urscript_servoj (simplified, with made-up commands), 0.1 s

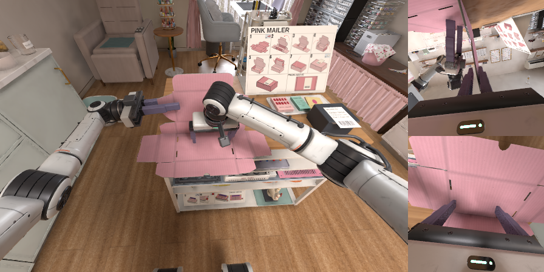R joints 60 16 -64 90 42 -95 60, 551 -54 718, 35 0 -94, -1 100 0, 120. L joints 51 15 -22 38 122 -90 -97, 594 65 853, 0 -99 10, 100 1 5, 17. Torso joints 214. Base. Head -3 48. Camera 148 -4 1182, 67 -4 -74, -5 -100 0
right: servoj([1.0413, 0.2803, -1.1172, 1.5768, 0.7323, -1.6581, 1.0444])
right: rq_move(16)
left: servoj([0.8925, 0.2686, -0.3825, 0.6643, 2.1379, -1.5631, -1.6953])
left: rq_move(222)
set_torso([0.214])
set_base([0.000, 0.000, 0.0000])
set_head([-0.0528, 0.8383])

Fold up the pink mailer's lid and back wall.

right: servoj([1.0355, 0.2805, -1.1200, 1.5705, 0.7308, -1.6494, 1.0436])
left: servoj([0.8923, 0.2688, -0.3819, 0.6659, 2.1376, -1.5626, -1.6939])
left: rq_move(156)
set_base([0.000, 0.000, -0.0001])
